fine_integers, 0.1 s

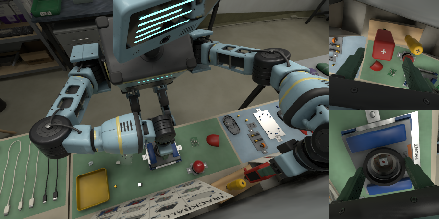R 439 -37 57, 0 0 -100, -100 1 0, 71. L 646 241 256, 0 -1 -100, 6 -100 1, 70. Base. Camera 639 -105 727, -50 17 -85, 29 96 3
43916,-3661,5669,-22075,22313,-54,7075,64606,24086,25643,31285,909,-1,7007,0,0,0

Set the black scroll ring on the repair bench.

43575,-4887,7969,-21978,22409,-54,5900,64591,24078,25655,31285,909,2,7007,-23,17,-2
